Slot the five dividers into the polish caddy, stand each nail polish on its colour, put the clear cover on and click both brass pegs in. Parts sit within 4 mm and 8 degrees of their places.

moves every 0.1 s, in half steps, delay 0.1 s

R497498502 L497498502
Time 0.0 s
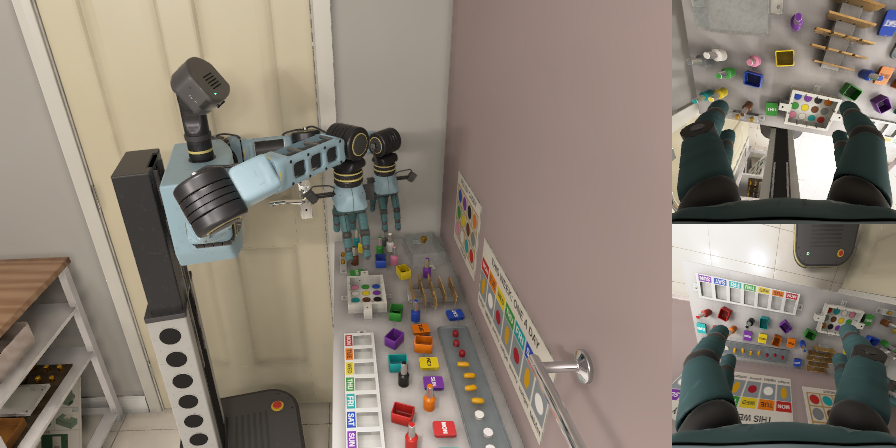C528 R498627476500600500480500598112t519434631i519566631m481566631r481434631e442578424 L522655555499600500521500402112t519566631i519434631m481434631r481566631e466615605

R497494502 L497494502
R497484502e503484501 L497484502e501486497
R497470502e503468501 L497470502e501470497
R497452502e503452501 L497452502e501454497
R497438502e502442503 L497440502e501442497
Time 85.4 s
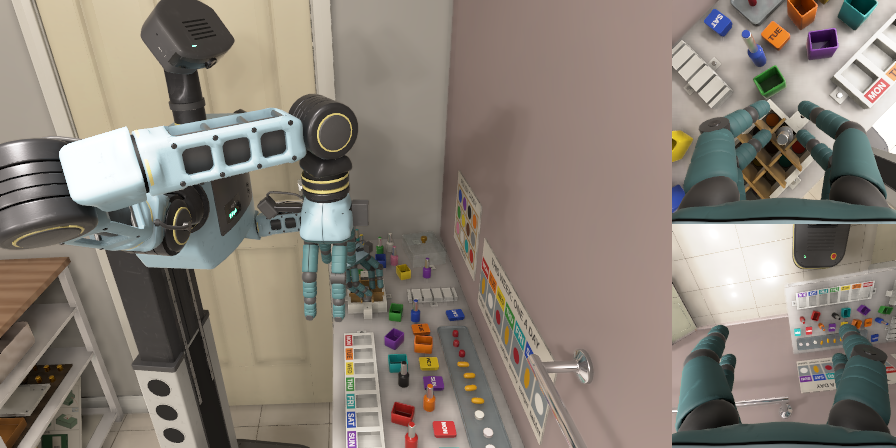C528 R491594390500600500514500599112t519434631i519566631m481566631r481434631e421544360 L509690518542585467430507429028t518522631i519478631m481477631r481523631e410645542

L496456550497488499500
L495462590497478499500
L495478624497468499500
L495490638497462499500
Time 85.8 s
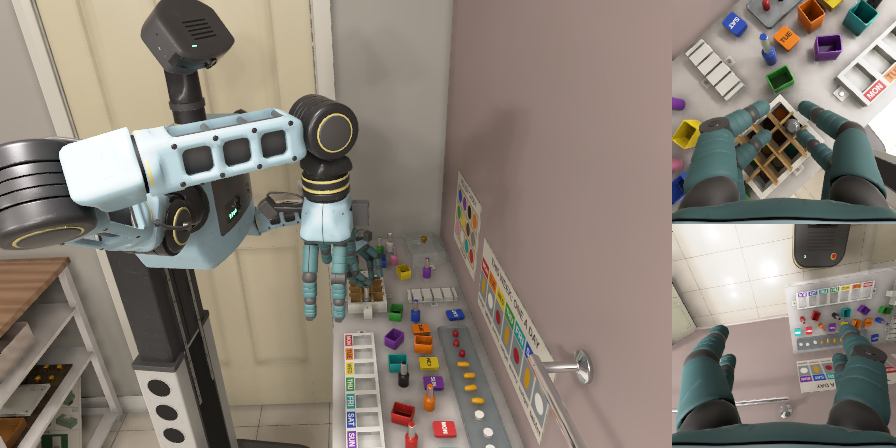C528 R491594390500600500514500599112t519434631i519566631m481566631r481434631e421544360 L509684524544584469434507425028t518522631i519478631m481477631r481523631e409645543

L494496645496460498500
L494498645496458498500
L494500645496456498500
L494500645497454499500
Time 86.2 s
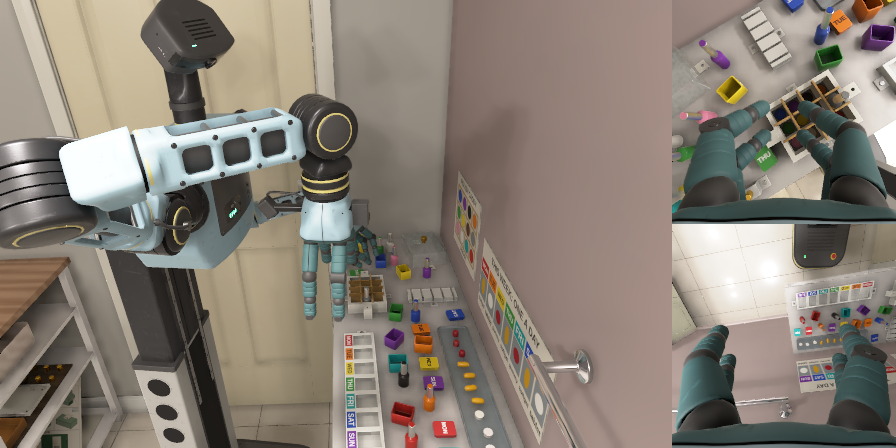C528 R491594390500600500514500599112t519434631i519566631m481566631r481434631e421544360 L508682547550583477452505412028t518522631i519478631m481477631r481523631e406643546

L494500645497452499500
L493498646497454499500
L494500648497454499500
L493500646496456498500
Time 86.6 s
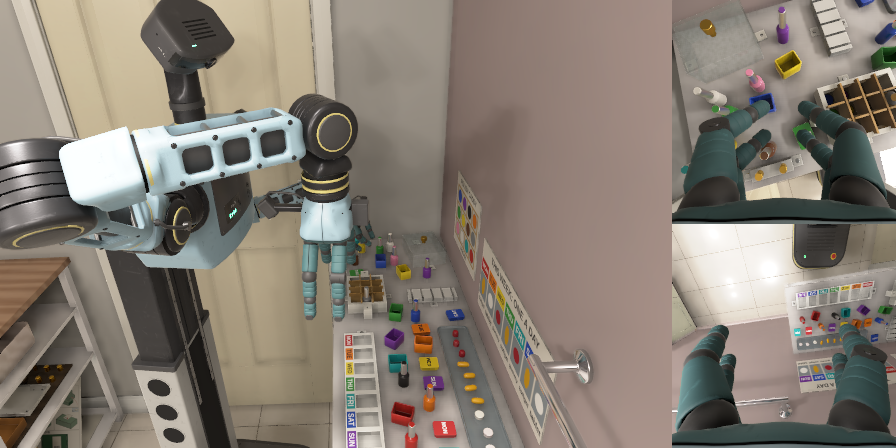C528 R491594390500600500514500599112t519434631i519566631m481566631r481434631e421544360 L507682572555583489477502403028t518522631i519477631m481477631r481523631e407643548

L493500646497458499500
L492502642499462498500
L494514615499470498500
L496524580500478500500
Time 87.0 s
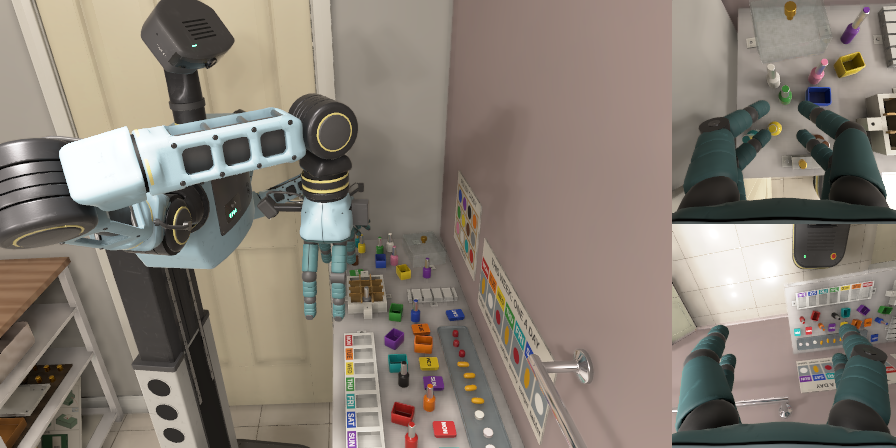C528 R491594390500600500514500599112t519434631i519566631m481566631r481434631e421544360 L506682596557582500500500400028t518522631i519477631m481477631r481523631e412644553

L497522544
hold
hold
L498500501502498499500
